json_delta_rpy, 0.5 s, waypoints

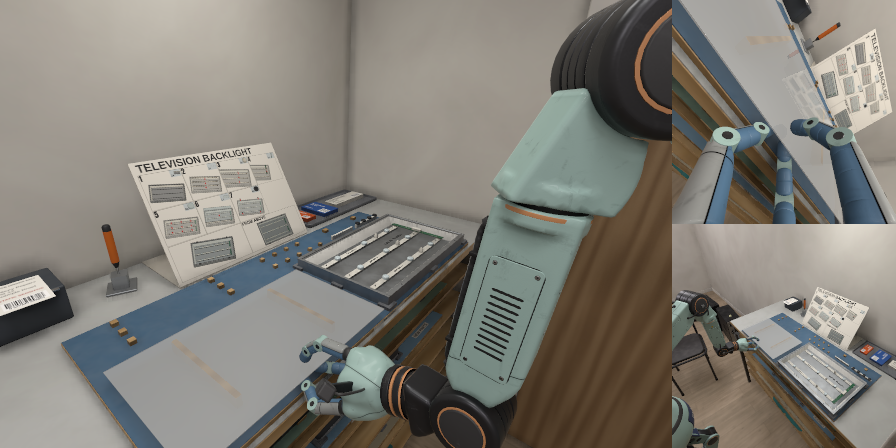R 582 204 29, 94 0 -34, 17 -87 47, 18, tips 0 -17 147, 15 9 146, -14 9 146. Base. Camera 297 515 440, 57 -73 -37, -79 -62 1

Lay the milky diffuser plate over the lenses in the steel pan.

{"arm": {"position": {"x": 2.2, "y": 0.5, "z": 0.0}, "rotation": {"roll": 0.1, "pitch": -0.1, "yaw": 0.1}, "grip": 0.06, "thumb": {"thumb_x": 0.0, "thumb_y": 6.0, "thumb_z": 0.0}, "index": {"index_x": -4.0, "index_y": -2.0, "index_z": 0.5}, "middle": {"middle_x": 4.1, "middle_y": -2.9, "middle_z": 0.6}}, "base": {"forward": -0.1, "left": 0.0, "turn_left": 0.0}}
